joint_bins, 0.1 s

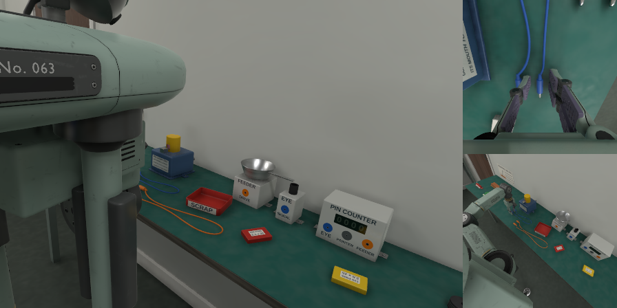R joints -78 97 88 85 83 93 94, 693 338 19, 0 0 -100, -98 19 0, 34. Torso joints 576. Base. Camera -141 -387 472, 89 33 -31, 38 -92 11

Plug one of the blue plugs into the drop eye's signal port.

128 128 128 128 128 128 128 71 128 128 128 128
